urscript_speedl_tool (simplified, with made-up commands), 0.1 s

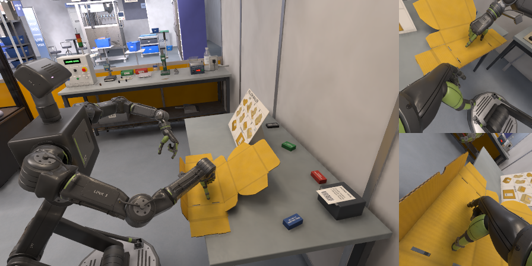R -24 737 821, 10 100 0, -10 1 99, 73, tips 15 -13 123, 15 106 124, 6 43 74, -10 40 66, -22 39 59. L -230 663 1023, -38 72 -58, -92 -27 27, 40, tips 15 -9 125, 15 -85 125, 6 -43 74, -10 -40 66, -22 -39 60. Base. Camera 1530, -4 47 88, 100 8 0

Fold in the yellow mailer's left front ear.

right: speedl(in_tool([0.000, 0.000, 0.000, 0.00, 0.00, 0.00]), a=5)
right: rq_move(101)
right: set_thumb([0.000, 0.000, 0.000])
right: set_index([0.000, 0.000, 0.000])
right: set_middle([0.000, 0.000, 0.000])
right: set_ring([0.000, 0.000, 0.000])
right: set_little([0.000, 0.000, 0.000])
left: speedl(in_tool([-0.069, -0.105, 0.004, -0.02, 0.02, 0.01]), a=5)
left: rq_move(149)
left: set_thumb([0.000, 0.000, 0.000])
left: set_index([0.000, 0.000, 0.000])
left: set_middle([0.000, 0.000, 0.000])
left: set_ring([0.000, 0.000, 0.000])
left: set_little([0.000, 0.000, 0.000])
set_base([0.000, 0.000, 0.00])
